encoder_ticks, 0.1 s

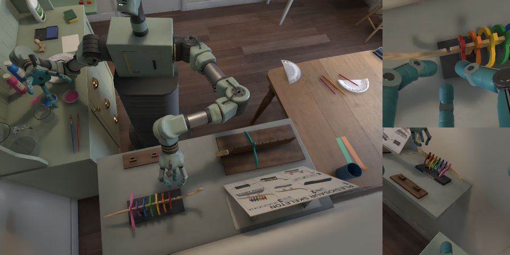R joints -19 40 79 136 -81 91 -127, 266 -362 260, 74 67 -7, 65 -74 -18, 142, tips 0 -82 147, 71 41 147, -71 41 147. L joints 102 30 -92 101 -147 102 -21, 627 138 177, 59 8 -80, 42 -88 22, 24, tips 0 21 147, 18 -10 146, -17 -10 146. Torso joints 375. Base. Camera 796 158 1017, -43 6 -90, 3 100 5
1828,2500,2946,3600,1128,3085,599,142,0,-82,147,71,41,147,-71,41,147,3211,2389,1000,3197,373,3214,1815,24,0,21,147,18,-10,146,-17,-10,146,375,0,0,2048

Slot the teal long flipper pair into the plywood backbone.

1828,2500,2946,3600,1127,3085,598,142,0,-82,147,71,41,147,-71,41,147,3210,2500,1013,3297,369,3227,1862,24,0,20,147,17,-10,147,-18,-10,146,375,0,0,2048
